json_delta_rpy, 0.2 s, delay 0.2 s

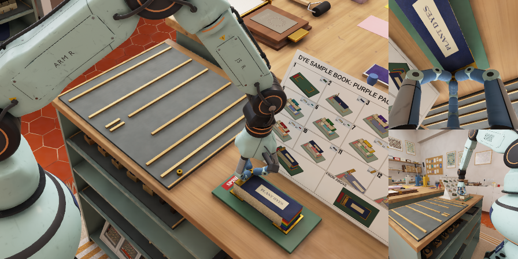R 442 -267 56, 0 0 -100, -53 85 0, 9, tips 0 -13 132, 11 6 132, -10 6 132. Base. Camera -174 -639 880, 53 48 -70, 70 -72 3

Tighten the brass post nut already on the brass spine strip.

{"arm": {"position": {"x": 0.0, "y": -0.1, "z": -0.3}, "rotation": {"roll": 0.2, "pitch": -0.1, "yaw": -23.8}, "grip": 0.00, "thumb": {"thumb_x": 0.0, "thumb_y": 3.1, "thumb_z": -2.5}, "index": {"index_x": -3.5, "index_y": -2.0, "index_z": -4.0}, "middle": {"middle_x": 3.5, "middle_y": -1.9, "middle_z": -4.5}}}
